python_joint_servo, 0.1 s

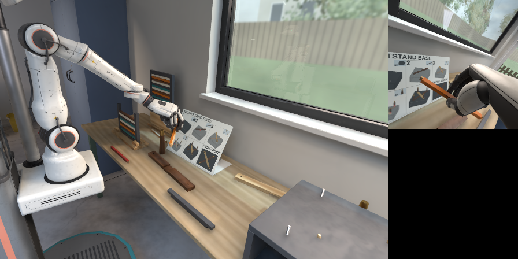R joints -14 -7 134 -87 40 109, 589 12 1019, 33 -1 -95, 71 -65 25, 8, tips 22 53 176, 34 81 177, 10 82 177, -14 61 79, -31 60 72. Torso joints 499. Base. Camera 71 -948 1461, 52 77 -38, 84 -54 5
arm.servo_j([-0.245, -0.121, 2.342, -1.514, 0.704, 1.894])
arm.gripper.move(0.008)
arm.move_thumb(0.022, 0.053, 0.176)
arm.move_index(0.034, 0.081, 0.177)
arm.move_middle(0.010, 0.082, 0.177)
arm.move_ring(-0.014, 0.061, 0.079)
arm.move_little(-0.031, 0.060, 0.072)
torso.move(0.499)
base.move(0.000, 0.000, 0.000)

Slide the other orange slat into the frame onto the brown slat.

arm.servo_j([-0.340, -0.155, 2.349, -1.455, 0.687, 1.833])
arm.gripper.move(0.000)
arm.move_thumb(0.024, 0.077, 0.167)
arm.move_index(0.031, 0.068, 0.172)
arm.move_middle(0.008, 0.069, 0.171)
arm.move_ring(-0.015, 0.061, 0.079)
arm.move_little(-0.031, 0.059, 0.072)
